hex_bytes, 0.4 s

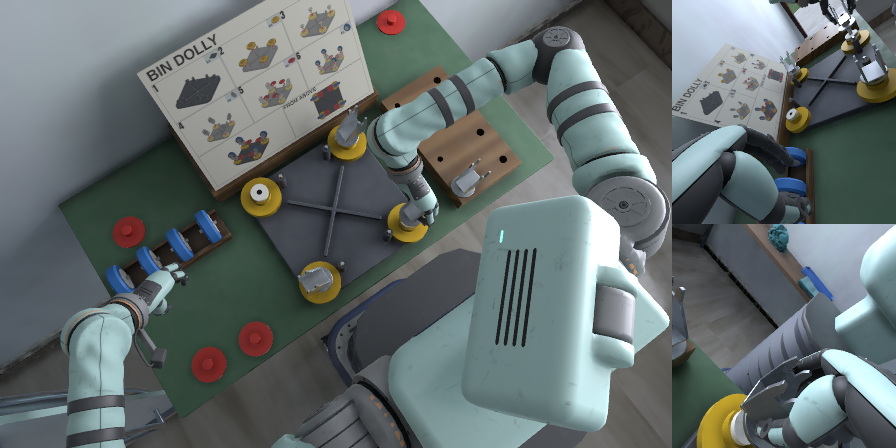R 166 964 297, 0 100 -3, 57 -2 -82, 31, tips 14 16 105, 21 60 105, 6 60 106. L -284 900 118, 1 100 0, -35 0 -94, 36, tips 13 -15 104, 20 -64 105, 6 -64 105. Base. Camera 1089, 0 96 26, 100 0 0

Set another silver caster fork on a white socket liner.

8087FE97E80B7EC7E3CB97F77A58277FF82D80B80182E80F8B992AA227F87EF8A29F07FE7EC7FF80382480180081C7FF800800800
